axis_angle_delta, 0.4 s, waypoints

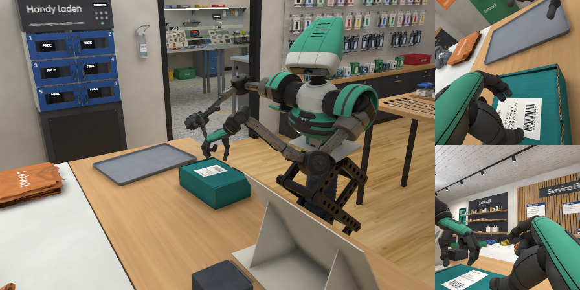R 498 -269 196, 34 86 -38, 66 6 74, 47, tips 15 4 125, 15 89 125, 6 44 74, -10 40 66, -21 39 60. L 545 -75 146, 4 -5 -100, -53 85 -6, 56, tips 16 -10 125, 23 -81 125, 6 -81 126, -10 -40 66, -21 -39 59. Base. Camera 1308 1048 706, -53 -77 -35, -82 57 -2

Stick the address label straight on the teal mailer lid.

right position: 0.0 0.0 -0.1; rotation: -0.44 0.87 0.23 0.1; gripper: 4.7; thumb: 0.0 0.0 0.0; index: 0.0 0.0 0.0; ring: 0.0 0.0 0.0; little: 0.0 0.0 0.0
left position: 2.8 9.0 4.8; rotation: 0.14 0.05 -0.99 11.9; gripper: 7.0; thumb: -0.1 0.6 0.0; index: 0.0 -0.9 0.0; middle: 0.0 -0.9 0.0; ring: 0.0 0.0 0.0; little: 0.0 0.0 0.0
base: 0.0 0.0 0.0
